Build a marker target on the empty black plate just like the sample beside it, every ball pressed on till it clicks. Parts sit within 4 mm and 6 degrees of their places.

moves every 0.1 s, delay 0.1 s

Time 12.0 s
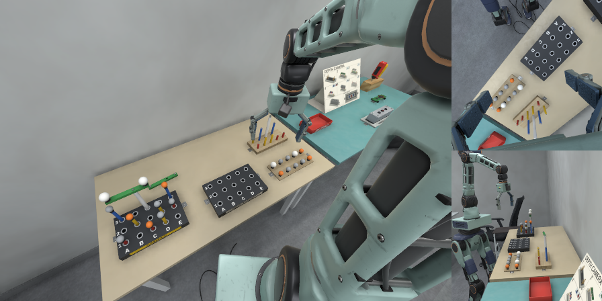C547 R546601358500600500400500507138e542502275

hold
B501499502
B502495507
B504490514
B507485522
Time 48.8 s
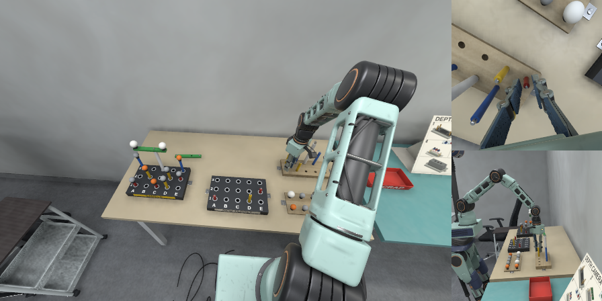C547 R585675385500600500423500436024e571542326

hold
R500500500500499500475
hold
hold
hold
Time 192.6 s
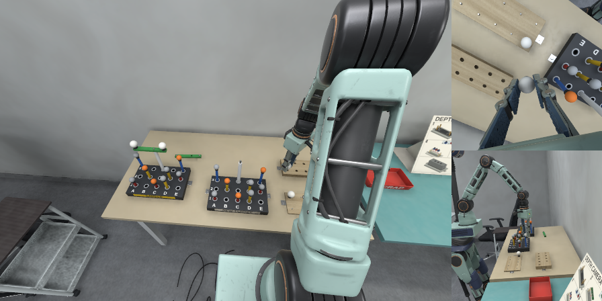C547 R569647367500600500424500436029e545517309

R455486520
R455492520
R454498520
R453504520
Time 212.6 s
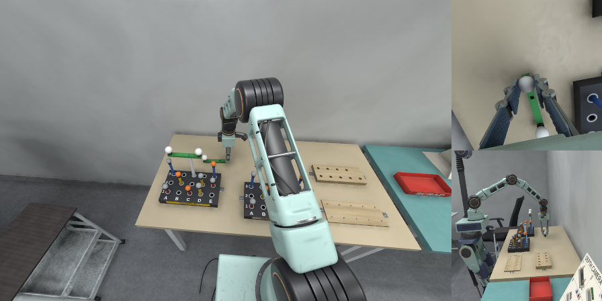C547 R507678404500600500498500400029e521553338

hold
R500500500500500500500
hold
R500499500
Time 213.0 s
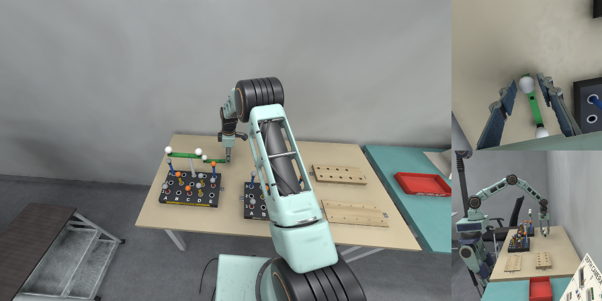C547 R507678403500600500499500400045e521553337

R500497500
R500494500
R500488500
R500482500
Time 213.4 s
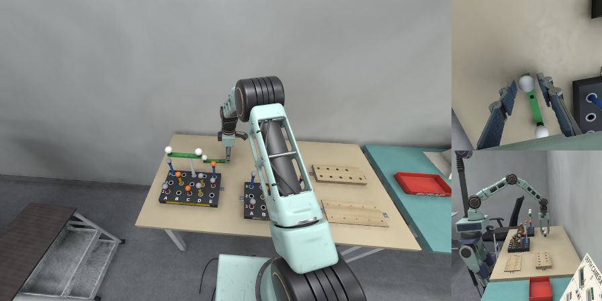C547 R507677403500600500499500400045e521552337

R500476501
R499474501500500500486e497486492
R493478500
R487486500
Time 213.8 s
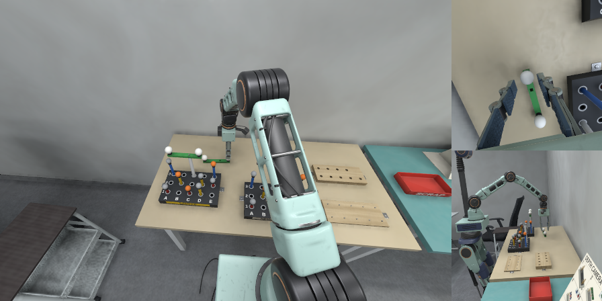C547 R507667404500600500499500400045e521546334

R482497500
R480505501
R481512500
R485513500
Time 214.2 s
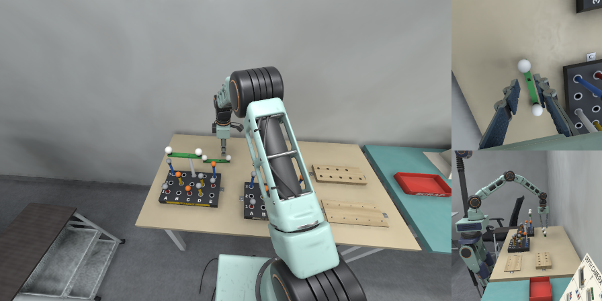C547 R500665404500600500499500400031e517546333

R492510500
R497506500
R499502500
hold
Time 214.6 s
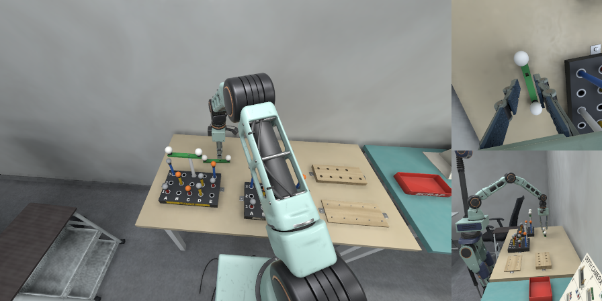C547 R496669404500600500499500400031e515550334

hold
R500505500
R500510500
R500517500500500499500
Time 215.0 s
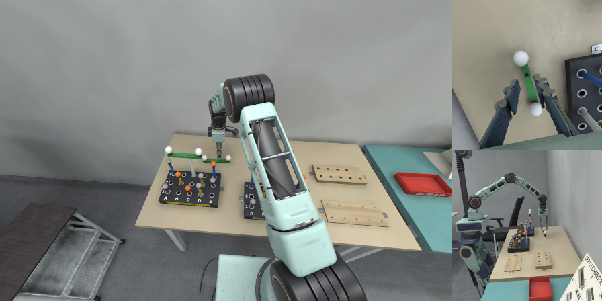C547 R496671404500600500499500400031e515550334

R500521500
R499523499
R500521499
R500515500
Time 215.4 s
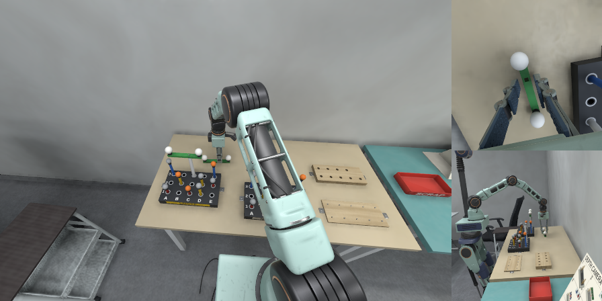C547 R496680403501600500499500400031e514555336

R500509500
R500504501
hold
hold
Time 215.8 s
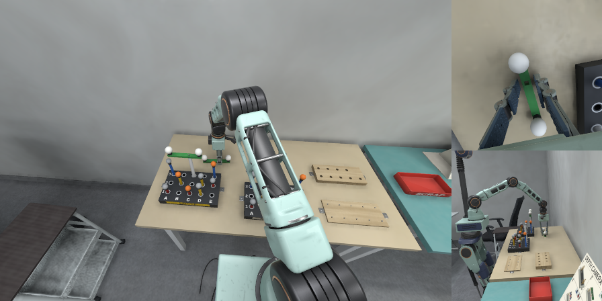C547 R496683404501600500499500400031e513558338

R500500499500500500469
hold
R500500500
hold
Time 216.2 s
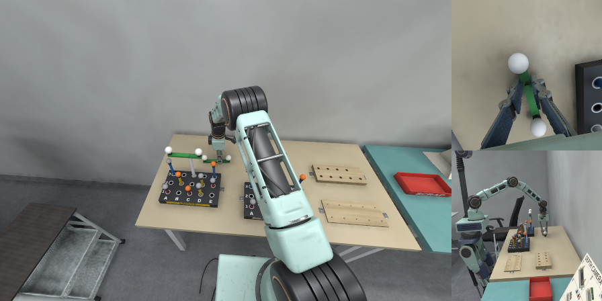C547 R496683403501600500499500400018e513558338

hold
hold
hold
R501496500
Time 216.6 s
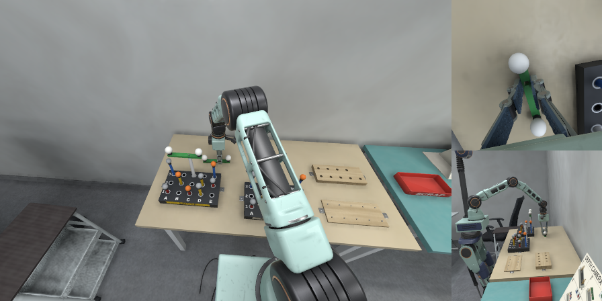C547 R496683403501600500499500400017e513558338

R502491498
R507484495
R514478491
R522473485
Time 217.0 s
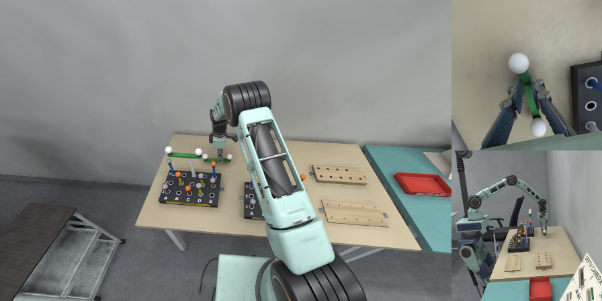C547 R498678402501600500499500400017e515555336

R528470481
R533469478
R536469475499499500500
R537471474
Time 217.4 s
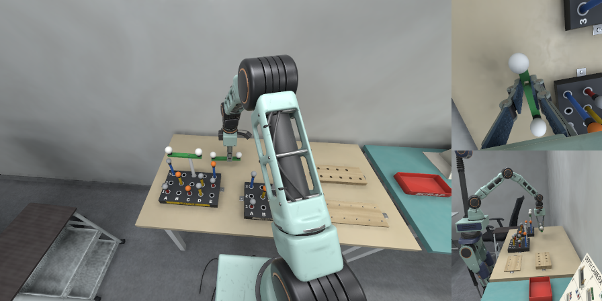C547 R511665393500600501499501400017e522539329

R538470474
R538470474e518471474
R538470474e517473473
R537471475e517476472
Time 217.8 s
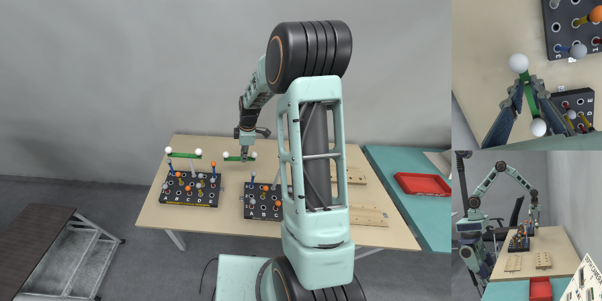C547 R527652382500600501500501400017e531525318

R538471475e517478471
R537471475e516479471
R536472476499500500500e514481471
R532477478e510486475
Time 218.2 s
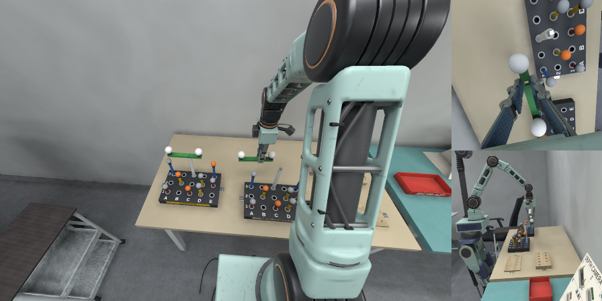C547 R543640371500600501500501400017e539514305

R527482482
R520489487499500500500
R513495491
R506500496
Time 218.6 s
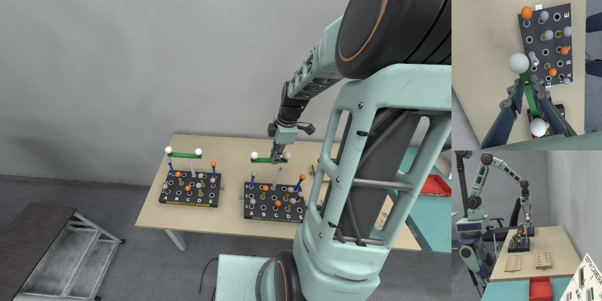C547 R554633363500600500500500400017e542509296

R502502499
hold
hold
hold
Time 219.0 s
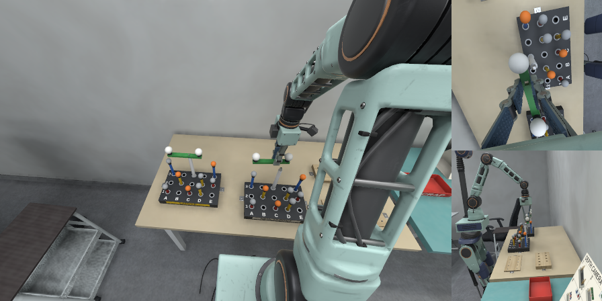C547 R555633362500600500500500400017e543509295

R505500495
R511501489
R512501487
R509502489
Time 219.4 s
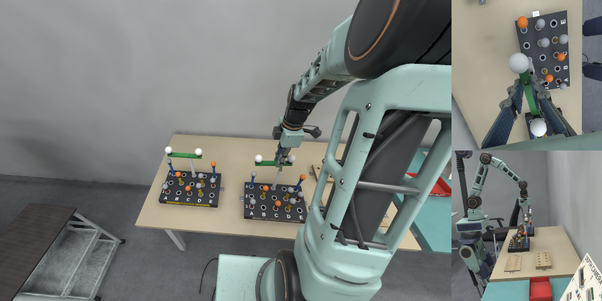C547 R558634359500600500500500400017e544508294

R505502494500500499500
R503501498
hold
hold
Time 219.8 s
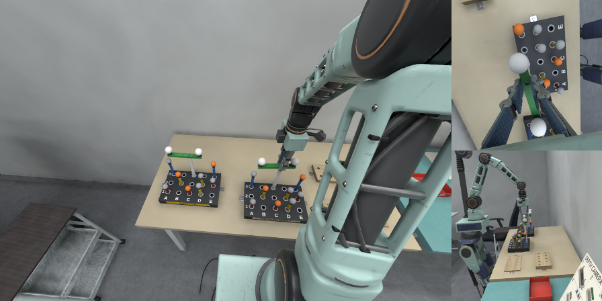C547 R560634357501600500500500400017e544508292

hold
R500501500
R500503500
R500504499
R500505499
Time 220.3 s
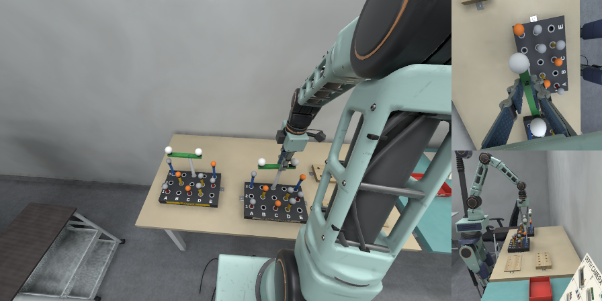C547 R560635357501600500500500400017e544508292

R502505500500501501500
R504504500500502503500
R505503500501503503500
R504503500501503503500
